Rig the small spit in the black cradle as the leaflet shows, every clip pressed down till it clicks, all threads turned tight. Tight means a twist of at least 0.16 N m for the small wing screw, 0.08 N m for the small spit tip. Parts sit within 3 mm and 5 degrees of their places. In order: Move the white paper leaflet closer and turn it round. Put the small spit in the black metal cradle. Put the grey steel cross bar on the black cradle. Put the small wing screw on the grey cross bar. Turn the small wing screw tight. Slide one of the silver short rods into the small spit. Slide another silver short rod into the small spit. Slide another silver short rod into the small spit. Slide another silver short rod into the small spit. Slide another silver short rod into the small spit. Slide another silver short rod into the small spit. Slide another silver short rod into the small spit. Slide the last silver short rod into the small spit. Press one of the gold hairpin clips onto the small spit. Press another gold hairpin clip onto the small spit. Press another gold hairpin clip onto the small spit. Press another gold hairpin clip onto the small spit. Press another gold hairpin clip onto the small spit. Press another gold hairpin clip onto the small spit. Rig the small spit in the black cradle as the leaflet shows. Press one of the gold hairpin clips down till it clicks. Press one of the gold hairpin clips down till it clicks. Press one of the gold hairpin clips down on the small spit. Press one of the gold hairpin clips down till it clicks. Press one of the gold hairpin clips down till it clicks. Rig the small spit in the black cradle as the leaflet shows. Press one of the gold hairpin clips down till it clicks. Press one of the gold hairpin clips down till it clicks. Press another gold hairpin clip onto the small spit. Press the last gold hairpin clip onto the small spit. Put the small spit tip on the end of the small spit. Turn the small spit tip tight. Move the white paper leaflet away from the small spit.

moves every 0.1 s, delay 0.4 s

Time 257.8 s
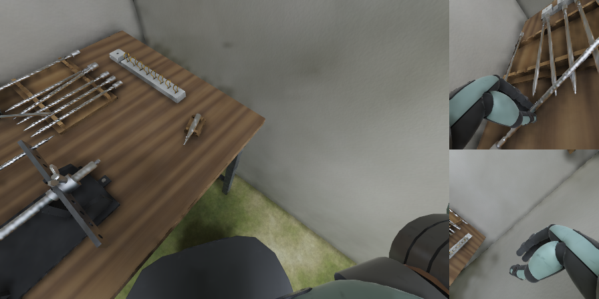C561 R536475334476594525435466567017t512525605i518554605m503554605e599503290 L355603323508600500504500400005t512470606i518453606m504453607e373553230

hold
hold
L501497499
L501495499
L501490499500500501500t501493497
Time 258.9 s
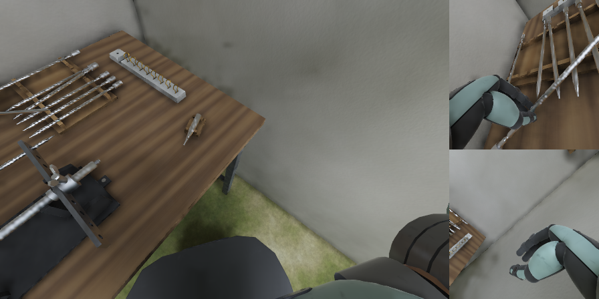C561 R536475334476594525435466567017t512525605i518554605m503554605e599503290 L355599323505600500504500400004t513469605i518453606m504453606e372551230

L501473499500500502500
L501479499
L501485499
L501491499
hold
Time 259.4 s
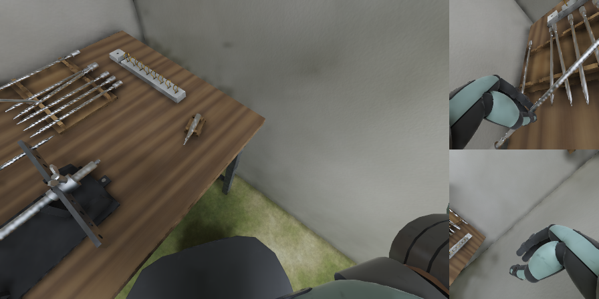C561 R536475334476594525435466567017t512525605i518554605m503554605e599503290 L355585323495600500504500400004t513470605i518453606m504453606e372545228

hold
hold
hold
R502495497e499497500 L501494499500500501500e502499503
R502487495e500489497 L501485498e503497503
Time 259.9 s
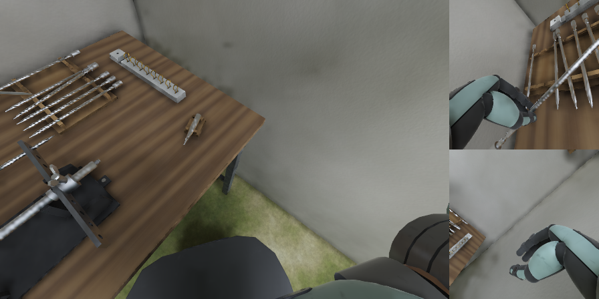C561 R536475334476594525435466567017t512525605i518554605m503554605e599503290 L355581323495600500504500400004t513470605i518453606m504453606e372542228

R502478495501500500500e500481495 L501476497501500500500e505495504
R502476496e499478495 L502475497e507492506
R501480499e500480496 L501480499e508492508
R500489503e499486498 L501489501e508497509
R499497505499500500500 L501498502499500500500e506503509
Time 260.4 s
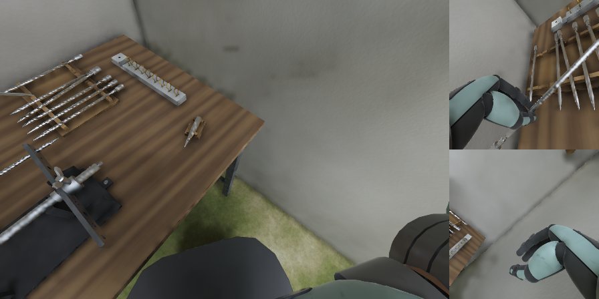C560 R536475335476594525435465567017t512525605i518554605m503554605e599504291 L354580325495600500504500400004t512470605i518453606m504453606e372545230

R500501504 L501502501e503506506
hold
hold
hold
hold
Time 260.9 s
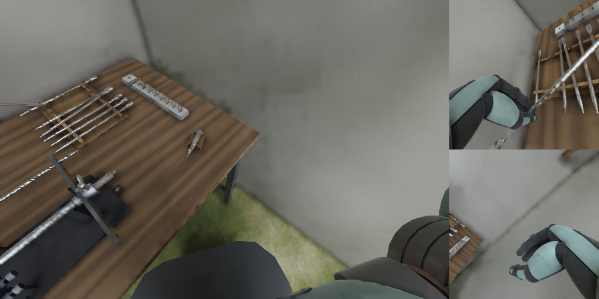C558 R534480342476594525434466567017t512525605i518554605m503554605e597506295 L352585331495600500504500400004t512470605i518453606m504453606e373553238

B499500506
B497500517
B495500528
B493500539
B492500549
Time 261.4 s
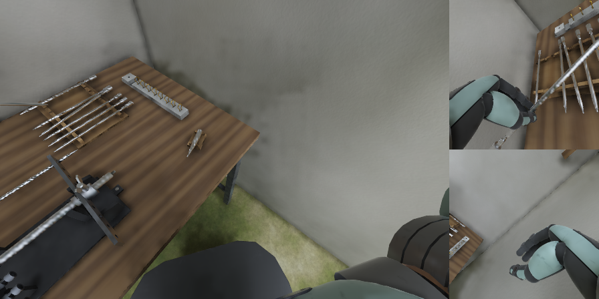C558 R534479341476594525434466567017t512525605i518554605m503554605e597505295 L353584330495600500504500400004t512470605i518453606m504453606e373553238

R500498497 B491500558
B489500565
B488500570
B488500574
B488500576
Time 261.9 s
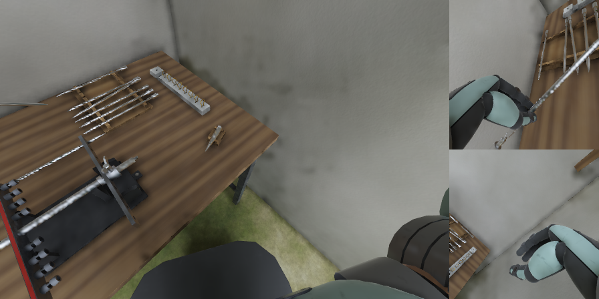C558 R534479341476594525434466567017t512525605i518554605m503554605e599505293 L353584330495600500504500400004t512470605i518453606m504453606e374553241

B487500575
B488500573
B489500569
B489500563
B490500556
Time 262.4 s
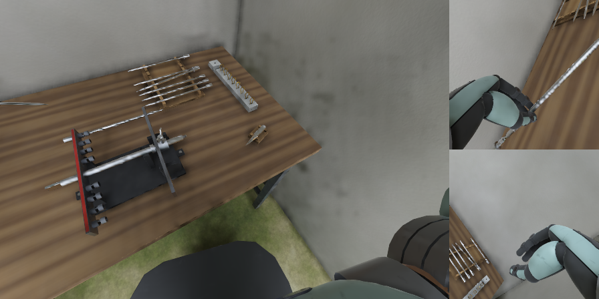C558 R534479341476594525434466567017t512525605i518554605m503554605e600505292 L353584330495600500504500400004t512470605i518453606m504453606e374553242

B492500547
B494500537
B496500526
B498500514
hold
